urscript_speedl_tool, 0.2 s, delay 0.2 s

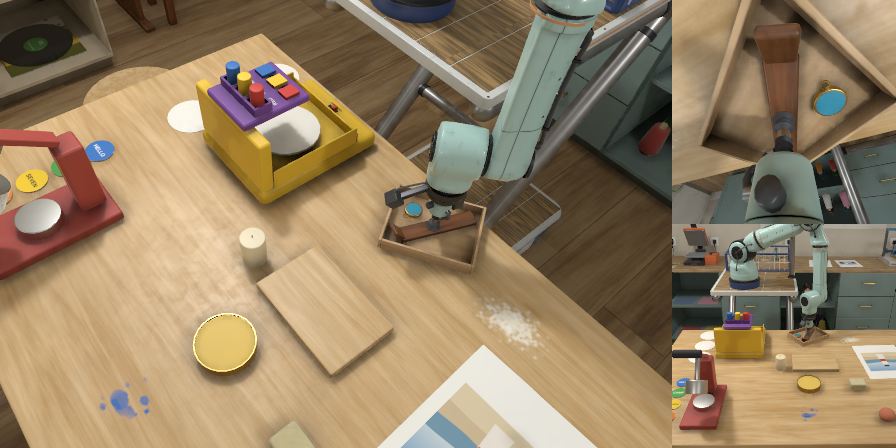R 217 785 587, 0 100 0, -48 0 88, 40. Camera 797, 4 80 60, 100 -5 0

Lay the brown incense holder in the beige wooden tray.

speedl(in_tool([0.011, 0.004, -0.103, 0.00, 0.00, 0.00]), a=5)
rq_move(0)
